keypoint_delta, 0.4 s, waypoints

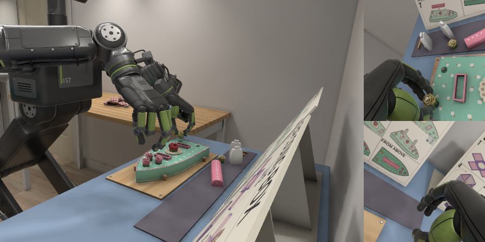R -57 174 507, 0 100 1, 83 1 -56, 29, tips 15 25 124, 24 69 126, 7 69 125, -10 40 66, -21 39 59. L 13 248 845, 0 100 0, -99 0 -12, 14, tips 15 -30 124, 24 -60 126, 6 -58 125, -10 -43 56, -22 -42 51. Base. Camera 1104, 1 24 97, 100 -6 0

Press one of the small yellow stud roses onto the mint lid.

R500500500504500498496500503t500500500i500500500m500500500r500500500l500500500 L499510502513501502486500499t503478493i497514495m499509496r500500500l501501500 B500500500
